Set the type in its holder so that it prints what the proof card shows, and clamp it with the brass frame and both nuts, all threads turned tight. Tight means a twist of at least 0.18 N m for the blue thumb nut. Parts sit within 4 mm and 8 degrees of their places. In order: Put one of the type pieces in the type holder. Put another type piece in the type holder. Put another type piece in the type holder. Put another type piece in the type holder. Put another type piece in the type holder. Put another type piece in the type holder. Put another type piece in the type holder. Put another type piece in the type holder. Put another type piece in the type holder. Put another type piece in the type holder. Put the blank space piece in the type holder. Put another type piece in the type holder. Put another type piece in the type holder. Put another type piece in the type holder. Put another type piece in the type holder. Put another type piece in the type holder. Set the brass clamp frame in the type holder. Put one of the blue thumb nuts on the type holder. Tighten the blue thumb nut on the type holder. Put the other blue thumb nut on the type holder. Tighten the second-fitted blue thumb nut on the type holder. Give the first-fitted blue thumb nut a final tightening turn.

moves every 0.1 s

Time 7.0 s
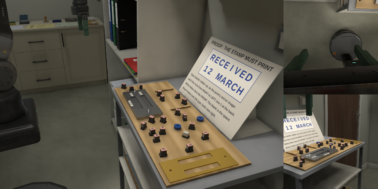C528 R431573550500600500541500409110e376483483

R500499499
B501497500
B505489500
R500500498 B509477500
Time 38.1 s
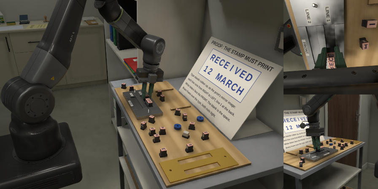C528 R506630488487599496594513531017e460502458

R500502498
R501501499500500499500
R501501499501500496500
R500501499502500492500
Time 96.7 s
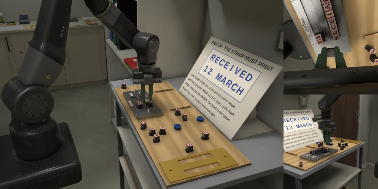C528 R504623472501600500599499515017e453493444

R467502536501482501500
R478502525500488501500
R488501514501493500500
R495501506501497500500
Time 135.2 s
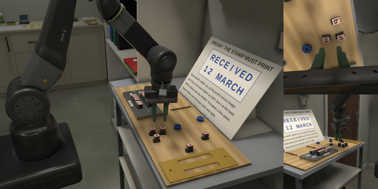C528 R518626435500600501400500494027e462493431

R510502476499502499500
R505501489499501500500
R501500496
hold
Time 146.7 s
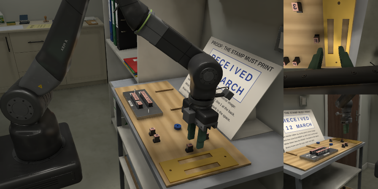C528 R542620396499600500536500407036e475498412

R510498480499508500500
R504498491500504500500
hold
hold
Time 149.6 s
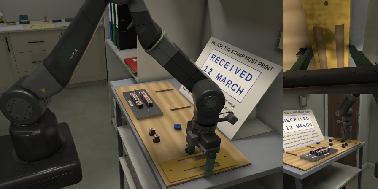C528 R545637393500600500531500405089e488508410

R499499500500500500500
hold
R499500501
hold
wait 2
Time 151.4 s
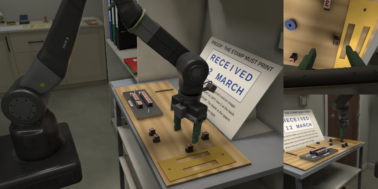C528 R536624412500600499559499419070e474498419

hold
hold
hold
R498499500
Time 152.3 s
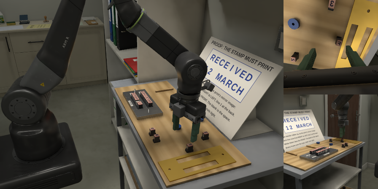C528 R536624412500600500558500419070e473497419

R512500470500510500500
R515500463500513500500
R517502460500514499500
R516505463500513499500
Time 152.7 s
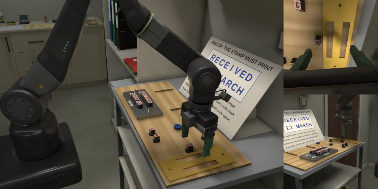C528 R543624397500600500543500410091e478500412

R511507472500510500500
R507509482500506500500
R503514492
R500518498
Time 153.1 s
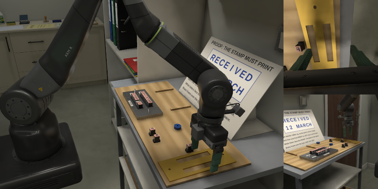C528 R547629388500600501534501406091e484505407

R498519500
R499517501
R499512501
R499507500
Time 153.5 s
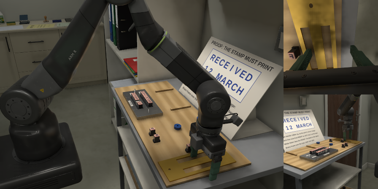C528 R547636388500600500534500406091e488508407

R499502499
R499500498
R500499495
R501499493
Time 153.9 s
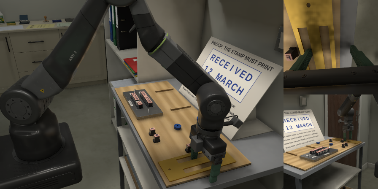C528 R547637387500600500534500406091e489509406

R502499493
R502500494
R501500495
hold
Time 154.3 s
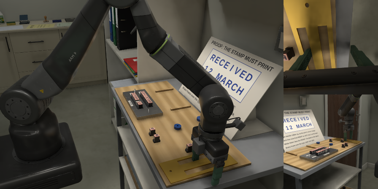C528 R548637385500600501534501406092e489509405

hold
hold
R499495501
R499491503
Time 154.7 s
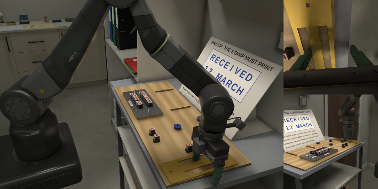C528 R548636385500600501534501406091e489509405

R498490506
R496492510499500500500
R494495514
R493498516
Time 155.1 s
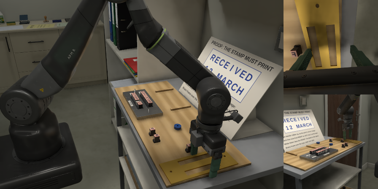C528 R546634389500600500534500406091e486507408

R494501513
R496503509
R498505504
R498507501
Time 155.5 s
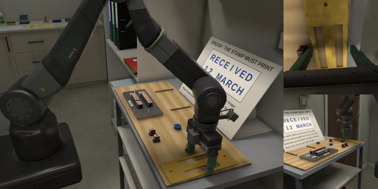C528 R545636393500600500535500406091e486507410

R498507501
R499505501
hold
R499500500
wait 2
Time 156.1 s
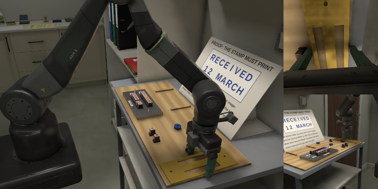C528 R545637393500600500534500406091e488508410

R499499500500500500460
R499499500500500500460
R499499500499500499460
hold
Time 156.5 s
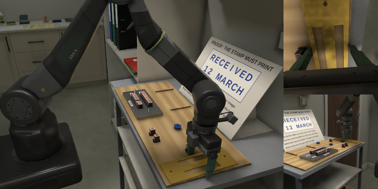C528 R545637393500600500534499406087e488508410

R499500500500500500500
R499500500500500500490
R499500500500500500490
R499500500500500500490
R499499500
R499496500
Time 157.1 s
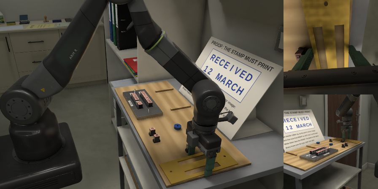C528 R545637393500600499534499406083e488508410

R499493500
R499489500
R499489500
R499491501
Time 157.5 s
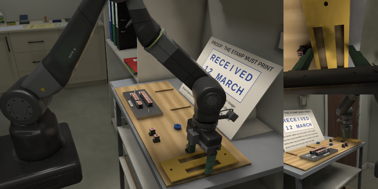C528 R545635392500600500534499406083e486506410

R499495501
hold
hold
R499492500
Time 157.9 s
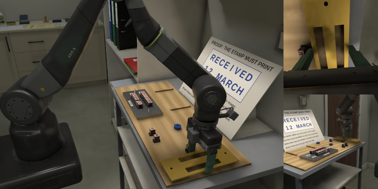C528 R545634393500600499534499406083e486506410

R498485501
R498479502
R496478506500498500500
R493480513500494500500
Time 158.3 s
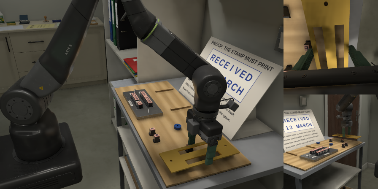C528 R544626394500600500536499407083e481503410

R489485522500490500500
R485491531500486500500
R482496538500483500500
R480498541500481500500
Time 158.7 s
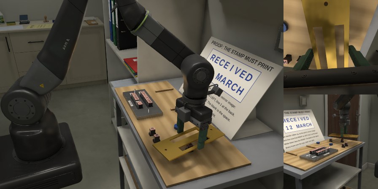C528 R538624408500600499556499417083e475498416

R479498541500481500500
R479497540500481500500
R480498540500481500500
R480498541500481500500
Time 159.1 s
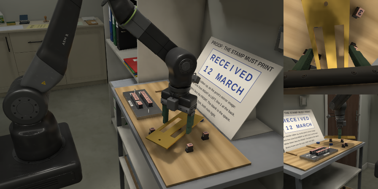C528 R530624425500600499577499436083e469496424

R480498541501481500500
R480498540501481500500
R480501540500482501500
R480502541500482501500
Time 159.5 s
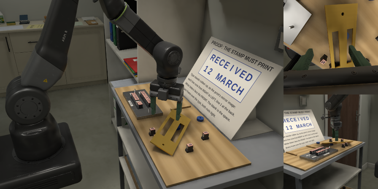C528 R522624443500600499592499460079e464494432

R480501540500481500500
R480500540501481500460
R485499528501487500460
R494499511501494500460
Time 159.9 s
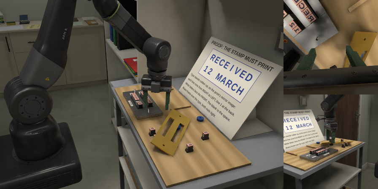C528 R515624457501600499598499482060e459494439

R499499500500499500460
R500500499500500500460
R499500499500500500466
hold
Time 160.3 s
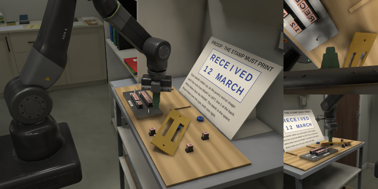C528 R515624456501600499598499482000e459494439

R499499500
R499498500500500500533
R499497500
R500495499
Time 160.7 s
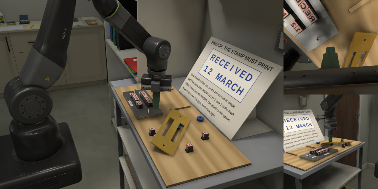C528 R515623457500600499598499482001e459494439

R501495497501501501500
R504496492502502503500
R509497484503504506500
R515499475504506510500
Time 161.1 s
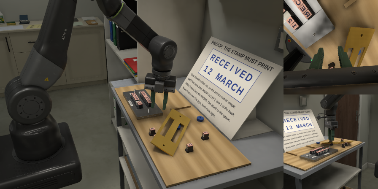C528 R518622452494600502597506478033e461494437

R521500466505509514500
R525500460506511516500
R524502460506511516500
R520505466505509514500
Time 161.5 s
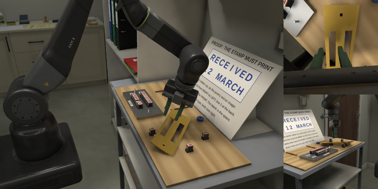C528 R528623436473595513589530465033e476500428

R514506476503506510500
R508505486501504507500
R503503494
R500501498
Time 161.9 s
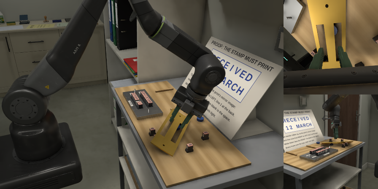C528 R532625431465592517584538462033e485506424

hold
hold
R496506502
R494513503
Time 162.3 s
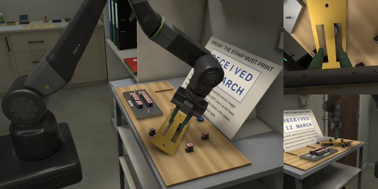C528 R531627431466592517584538462033e485506424

R492517504
R492517504
R493514503
R495510502
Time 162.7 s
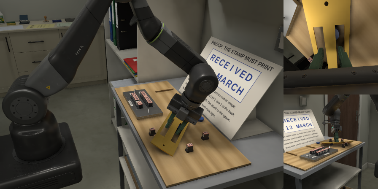C528 R528633432466592517584538462033e487509426

R497505501
hold
R499500500
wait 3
R499499500500500500467
hold
hold
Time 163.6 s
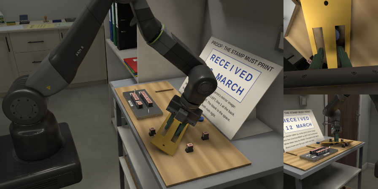C528 R528635433466592517584538462033e488509426

hold
hold
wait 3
R499498500
R499497500
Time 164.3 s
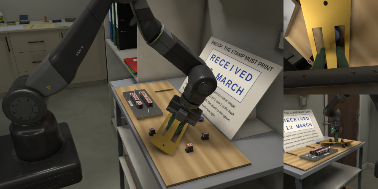C528 R528635433466593517584538462024e488509426

R499495500
R499492500
R500491500499500497500
R500492499497500493500
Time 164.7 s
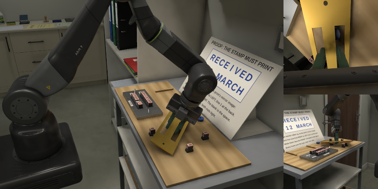C528 R528633433467593516585537462024e486508426

R500491499495500489500
R500491500493500486500
R500491500493500485500
R500493500493500485500
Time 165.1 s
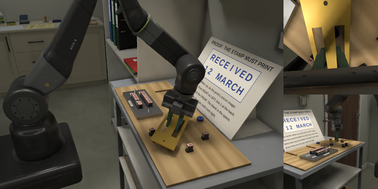C528 R529630432485599507590517459024e477501428

R501495499494500487500
R500496500495500491500
R500497500497500494500
hold
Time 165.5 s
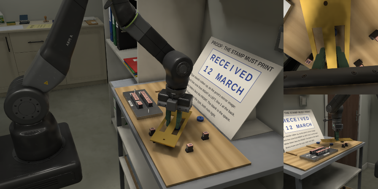C528 R529629432500600500591500458024e471498429

hold
hold
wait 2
R499498499
hold
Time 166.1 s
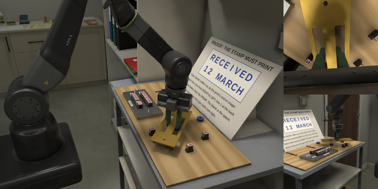C528 R529629432500600500591500458024e471498429

R499498499
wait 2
R499498501500499500500
R499498504
R499498507500498500500
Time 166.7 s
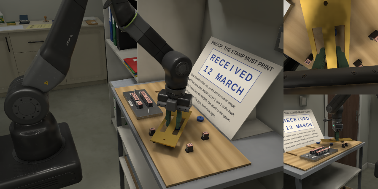C528 R529629433500600500591500459024e471498430

R500497511500497500500
R501497514500495500500
R501498518500494500500
R501498521500493500500
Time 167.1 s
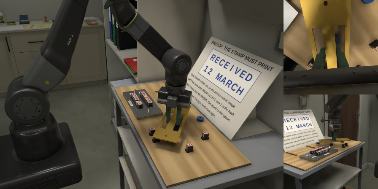C528 R530629438500600500594500465024e471499433

R501498524500493500500
R501498526500492499500
R502498529500491499500
R502498531500490500500
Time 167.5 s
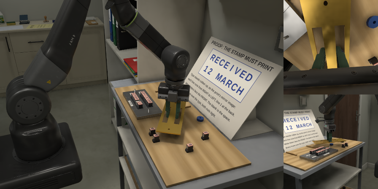C528 R531629450500600500597499477024e471500438

R502498532501490500500
R502498533501489500500
R502498534500489500500
R503498535500489500500
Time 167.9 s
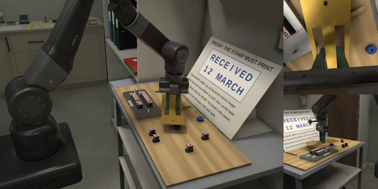C528 R532629464500600500600500493024e471503445

R502498534500489500500
R502499533501489500500
R502501533501490500500
R503503531500490500500
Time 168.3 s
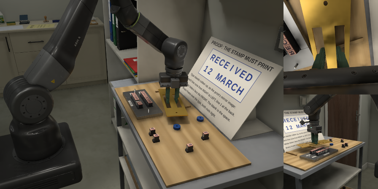C528 R533630478500600500600500509024e472506453

R503503530500491499500
R502504527500491499500
R501505524501492500500
R501506521501493500500
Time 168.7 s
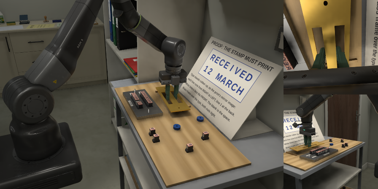C528 R534633491500600500598500522024e473511460

R502505518500494500500
R501505515500495500500
R500503512500496500500
R500502507
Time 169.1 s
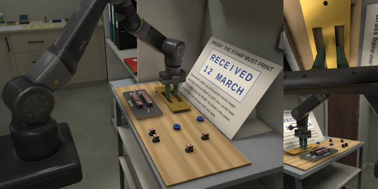C528 R535636498500600500596500530024e474515464

R500500504501499500500
hold
hold
hold
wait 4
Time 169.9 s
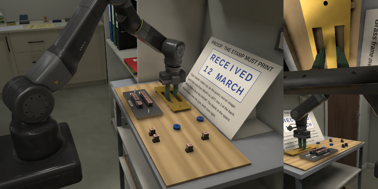C528 R535636499500600500595500530024e474516465

R500500498
R500501498
R499501499
hold
hold
R500498499
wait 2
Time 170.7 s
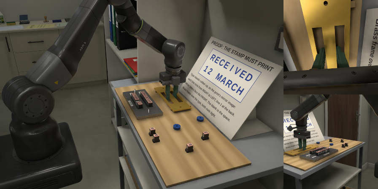C528 R535637499500600500595500530024e475516465

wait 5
R499499499500500500510
R499499499500500500509
hold
hold
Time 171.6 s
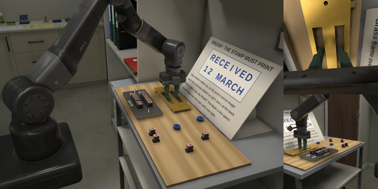C528 R535637499500600500595500530033e475516465

hold
R499497499
R499493499
R499490500
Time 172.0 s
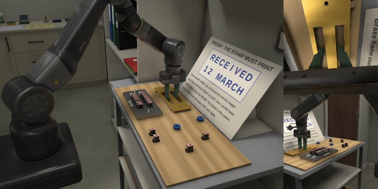C528 R535635499500600500595500530033e474516464

R500490500
R500493499
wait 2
R499500499500500500540
R499500499500500500540
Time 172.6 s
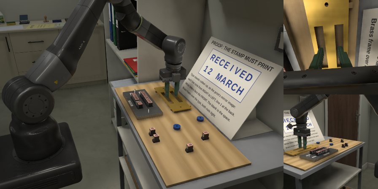C528 R535633499500600500595500530033e474514464

R499499500500500499540
R500499500500500499540
R499499499500499500540
R499500499500499500523
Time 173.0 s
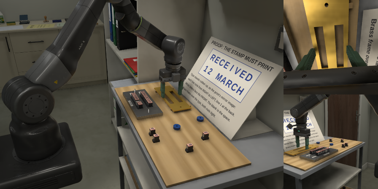C528 R535633499500600500595500531073e473514464

R500499499500500500500
hold
hold
hold
